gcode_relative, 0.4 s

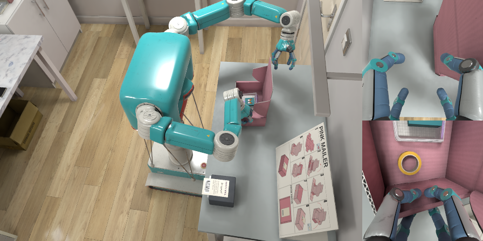R 430 -20 861, 36 5 -93, 74 -63 25, 10, tips 0 -12 122, 13 0 122, 0 12 122, -12 0 123. L 562 206 1032, 0 -47 -88, -64 -68 36, 79, tips 0 47 123, 46 0 123, 0 -46 123, -46 0 123. Base. Camera 425 -821 2160, -21 49 -85, 97 21 -12

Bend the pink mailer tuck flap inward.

T1 G91 G1 X0.0 Y0.0 Z0.0 A0.0 B0.0 C0.0 S0.2
T2 G91 G1 X-1.0 Y-45.5 Z31.0 A16.0 B2.5 C-0.3 S79.9
